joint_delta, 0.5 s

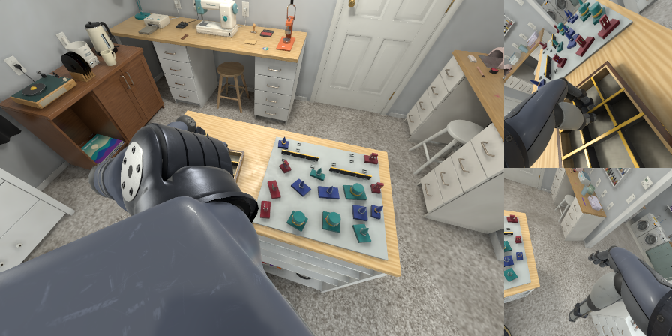R joints 103 39 -75 117 -107 98 -106, 496 -114 1337, 0 0 -100, 100 0 0, 96, tips 15 -12 123, 21 106 124, 4 106 125, -13 107 122, -28 104 102. L joints -41 39 43 79 96 -72 -95, 207 571 891, 4 0 -100, -76 65 -3, 0, tips 15 -39 125, 24 -55 125, 6 -54 125, -10 -42 59, -21 -41 54. Torso joints 873. Base. Head 62 54. Camera 84 64 1574, 28 52 -81, 88 -47 0

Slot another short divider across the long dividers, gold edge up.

R500501500501500500500500 L482502519526503493520509t500507500i500494500m500494500r500501501l500500500 E500500
